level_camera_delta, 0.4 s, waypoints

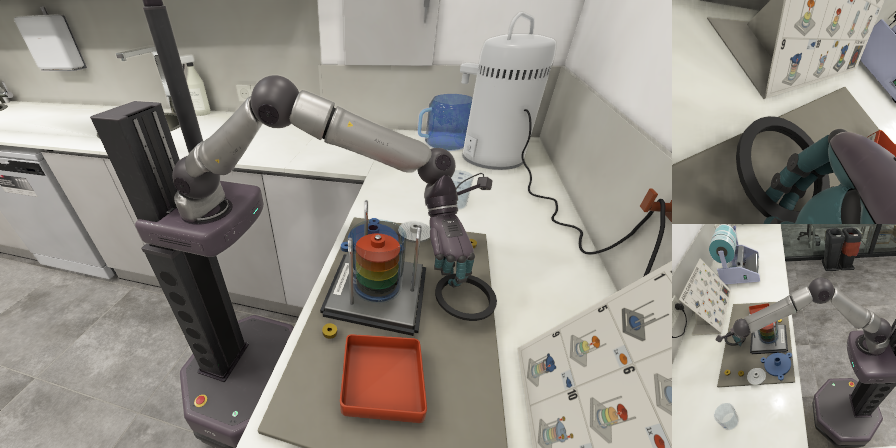R 228 516 526, 0 100 -2, 16 -2 -99, 8, tips 15 34 124, 24 56 125, 7 57 125, -10 42 56, -22 42 51. Base. Camera 567, -3 57 82, 100 5 0

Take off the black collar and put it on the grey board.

R500525500500500500492t502517493i498490496m499491496r500500500l501499500 B500500500
